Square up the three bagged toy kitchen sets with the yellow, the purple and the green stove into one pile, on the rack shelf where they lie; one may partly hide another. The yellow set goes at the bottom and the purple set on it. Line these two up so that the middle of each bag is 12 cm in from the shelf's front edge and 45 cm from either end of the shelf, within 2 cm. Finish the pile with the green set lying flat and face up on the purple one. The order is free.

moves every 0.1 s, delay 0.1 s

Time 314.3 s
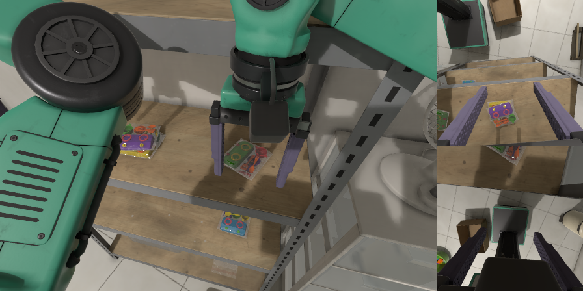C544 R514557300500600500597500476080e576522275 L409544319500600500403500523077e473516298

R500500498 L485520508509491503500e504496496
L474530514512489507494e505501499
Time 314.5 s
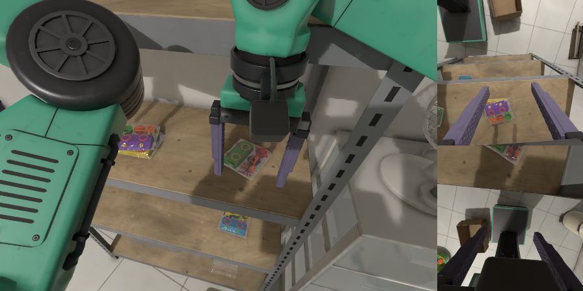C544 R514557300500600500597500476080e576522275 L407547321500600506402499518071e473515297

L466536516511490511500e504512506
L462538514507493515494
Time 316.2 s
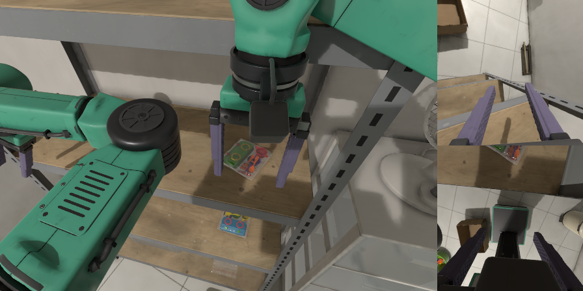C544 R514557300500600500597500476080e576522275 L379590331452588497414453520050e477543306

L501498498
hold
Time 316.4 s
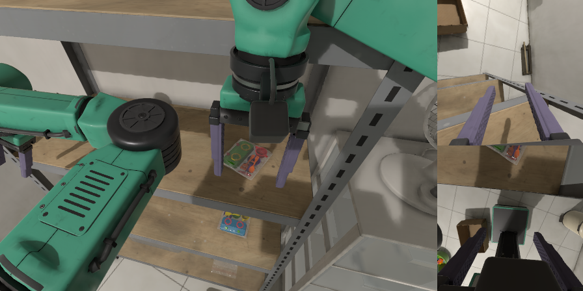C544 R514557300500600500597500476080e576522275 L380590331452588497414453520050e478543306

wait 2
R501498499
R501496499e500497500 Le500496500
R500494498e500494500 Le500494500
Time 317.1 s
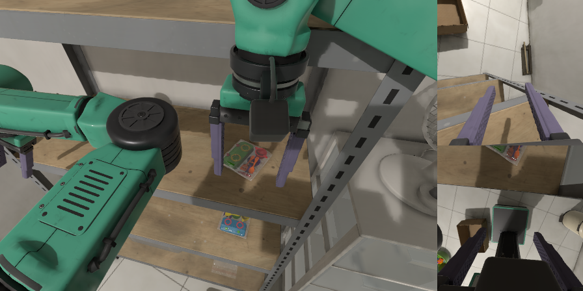C544 R514557300500600500597500476080e576522275 L380591331452588497414454520050e478543306

R501488499e500489501 Le501494500
R501486499e500487500 Le501493500
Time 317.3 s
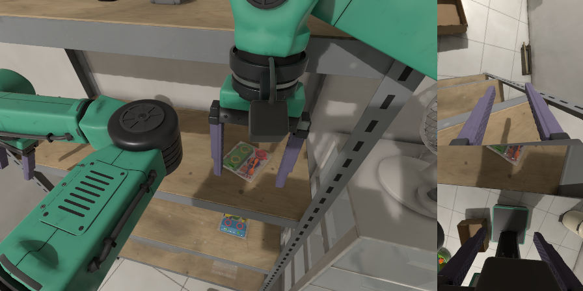C544 R514557300500600500597500476080e576521275 L380594331452588497414453520050e478544306

R501484499e500485500 L501499499e501492500
R501483498e500484500 Le501491500
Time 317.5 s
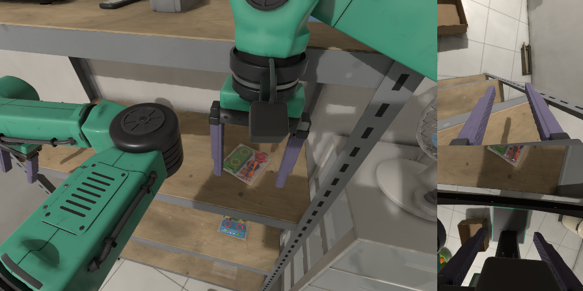C544 R514557300500600500597500476080e576522275 L379596331452588497414453520050e478545306

R501482498e500483500 Le500491500
R501480499e500482501 Le500491500
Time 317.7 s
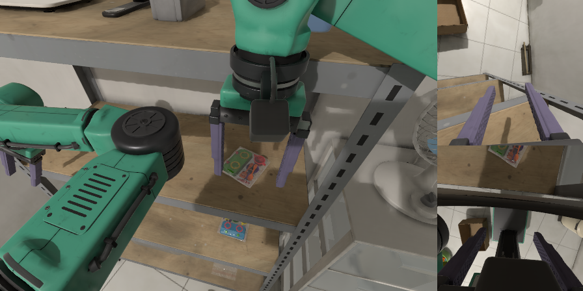C544 R514557300500600500597500476080e577522275 L380600331452588497414453520050e478547306

R500479499e500480501 Le500489500
R500479498e500479500 Le500488500
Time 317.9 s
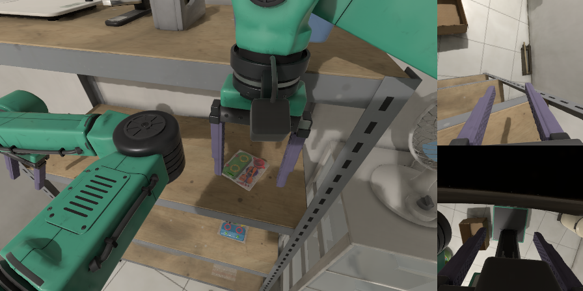C544 R514557300500600500597500476080e576521275 L380605331452588496414454520050e478549306

R501478498e500480500 Le499489500
R501477499e499480500 Le499490500
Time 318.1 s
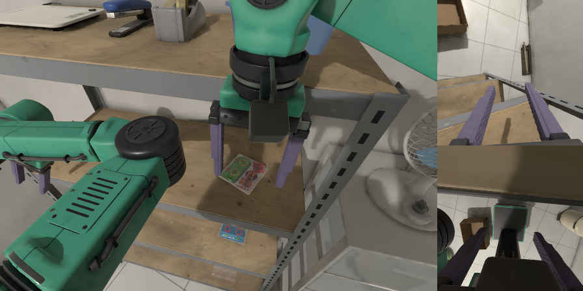C544 R514557300500600500597500476080e576521275 L380610331452588497414454520050e478551306

R501477499e499480500 Le499490500
R501477498e499480500 Le499490500
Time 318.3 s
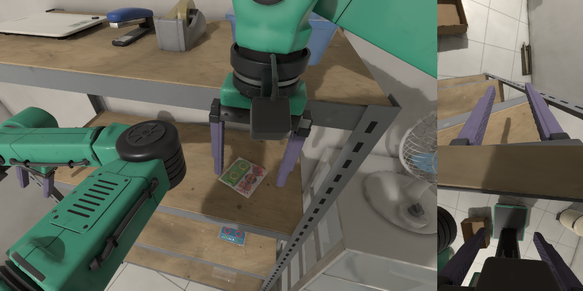C544 R514556300500600500597500476080e576520275 L380614331452588497414454520050e477552306

R500479498e500481500 Le499490499
R500480499e500481501 Le498490499
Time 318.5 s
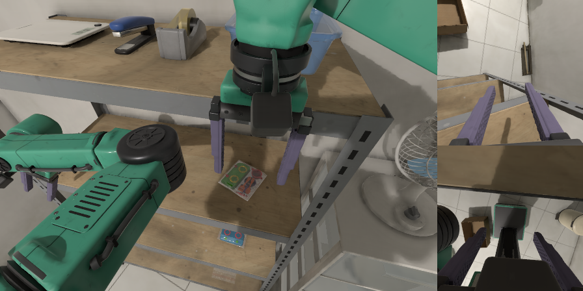C544 R514555300500600500597500476080e576521275 L380617331452588496414454520050e477554306

R501480499e500480501 Le498489499
R501480498e501480500 Le498488499
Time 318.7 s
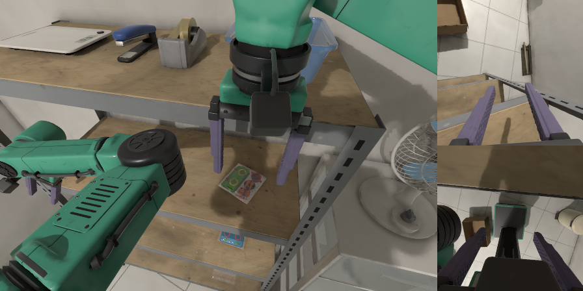C544 R514556300500600500597500476080e576520275 L380623331452588497414454520050e476557305

R501481498e501481500 Le498489499
R501481499e501481500 Le497490499
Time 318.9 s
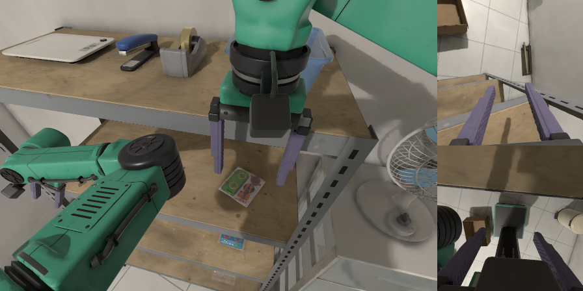C544 R514556300500600500597500476080e576520275 L380628331452588497414454520050e476559305

R501483499e501482501 Le497490499
R501485498e501484501 Le497490499
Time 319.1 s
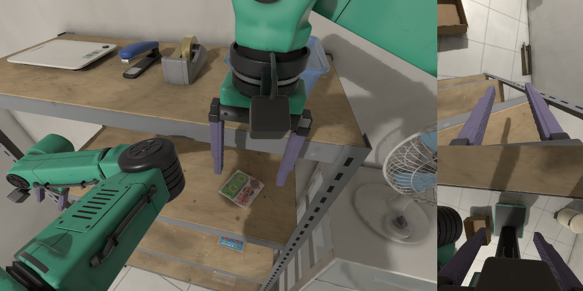C544 R514556300500600500597500476080e576521275 L380632331452588497414454520050e475561305

R501487498e501487500 Le498492499
R501488498e500490500 L501498499e499494499
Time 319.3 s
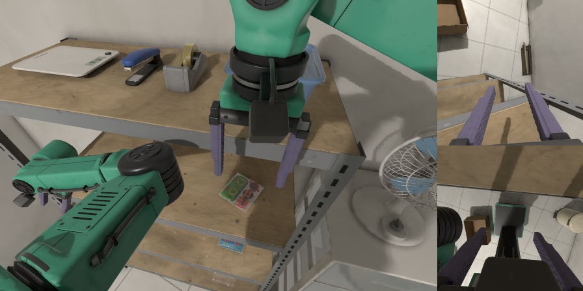C544 R514557300500600500597500476080e577521275 L380636331452588497414453520050e475563305

R501490499e500492500 Le499496499
R501492499e500493500
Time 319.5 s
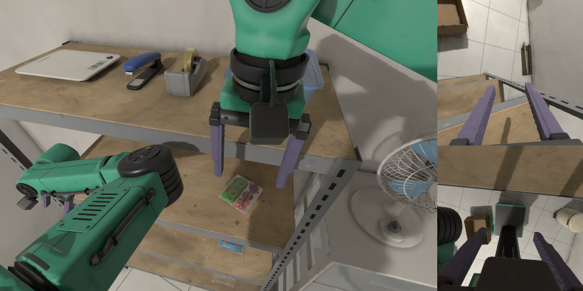C544 R514557300500600500597500476080e577522275 L380638331452588497414454520050e474564305

R500494498
hold
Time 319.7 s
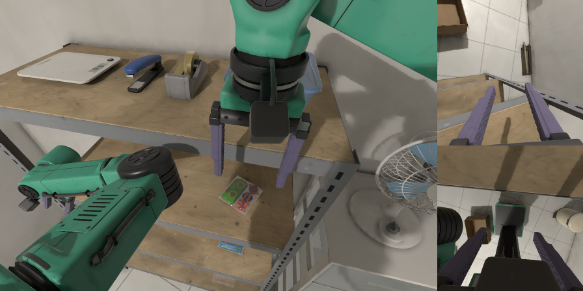C544 R514557300500600500597500476080e576522275 L380639331452588497414453520050e474565305

hold
hold
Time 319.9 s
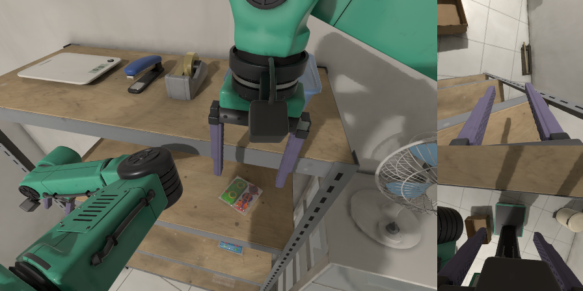C544 R514557300500600500597500476080e576522275 L380639331452588497414453520050e474565305

hold
L500498498e502516493
Le502534486
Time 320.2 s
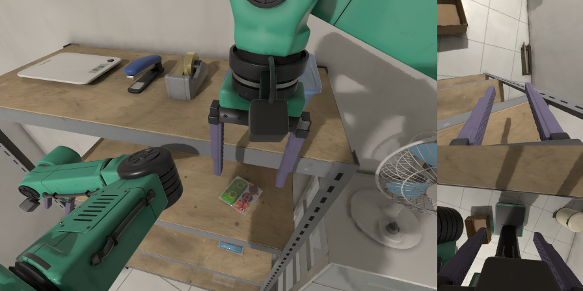C544 R514557300500600500597500476080e576522275 L380639331452588497414453520050e474568304

L501499499e500540482
Le495540480
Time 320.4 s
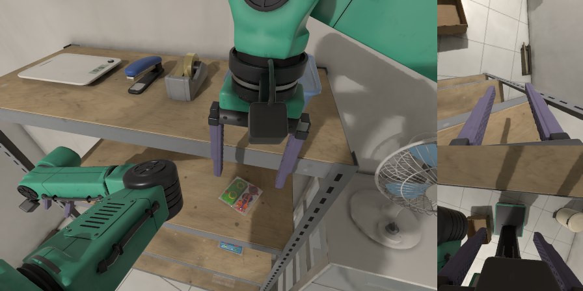C544 R513557300500600500597500476080e576522275 L379640331452588497414453520050e475573302

Le490538478
R501499499 Le486535477
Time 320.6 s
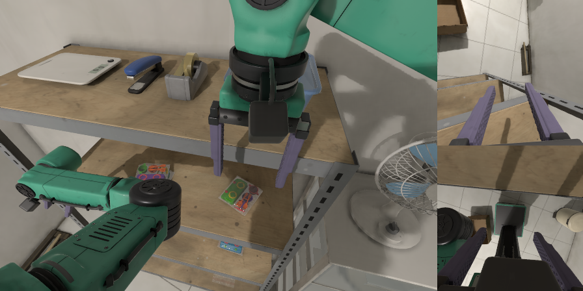C544 R514557300500600500597500476080e576522275 L380639331452588496414453520050e473585295

Le482532476
Le478530475
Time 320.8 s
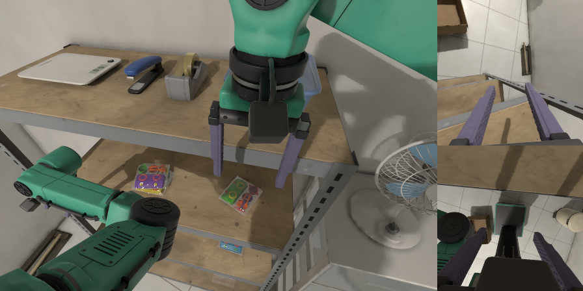C544 R514557300500600500597500476080e576522275 L380640331452587496414453520050e469593290

Le474527475
Le470523475
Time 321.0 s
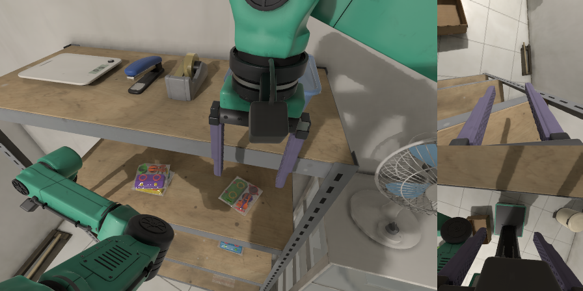C544 R514557300500600500597500476080e577522275 L380640331452587496414453520050e466596287

Le467518475
Le464514475
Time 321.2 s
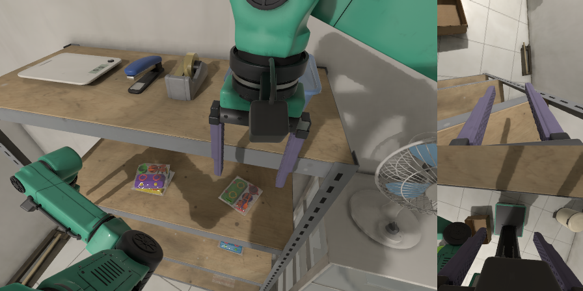C544 R514557300500600500597500476080e577522275 L380640331452587496414453520050e457603278

Le462509477
L500498499e467504482
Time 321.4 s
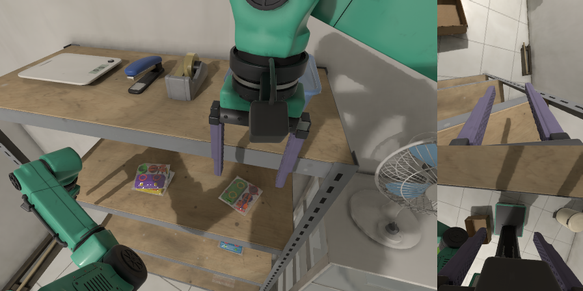C544 R514557300500600500597500476080e577522275 L380640331451587496414453520050e448605273

Le481501491
hold
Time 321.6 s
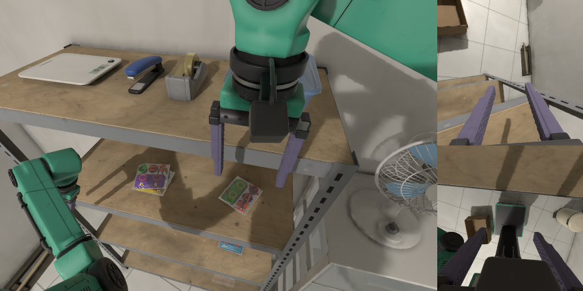C544 R514557300500600500597500476080e577522275 L380640331452587496414453521050e444606270

L500498500
hold
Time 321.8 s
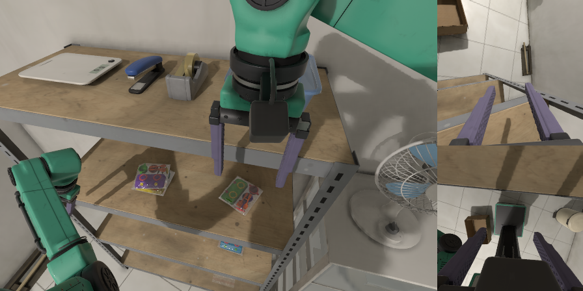C544 R514557300500600500597500476080e577522275 L380640331452588496414453520050e444606270

hold
L504498501499503501500
